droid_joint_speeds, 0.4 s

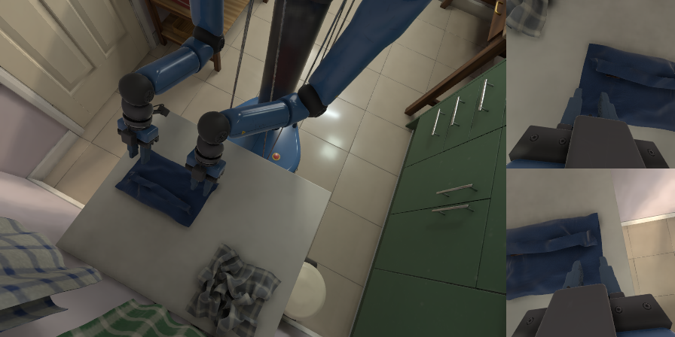R joints 2 -3 117 0 -84 -2, 517 -228 836, 50 -1 -87, 0 -100 1, 30. L joints -36 9 103 -17 -87 33, 516 -16 836, 50 1 -87, 0 -100 -1, 30. Torso joints 635. Base. Camera 605 140 1521, -30 -6 -95, -45 89 8

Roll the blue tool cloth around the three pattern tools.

[0.04, 0.14, -0.11, 0.10, -0.14, -0.45, 0.71, 0.08, 0.10, -0.09, 0.17, -0.04, -0.50, 0.73, 0.000, 0.000, 0.000, 0.000]
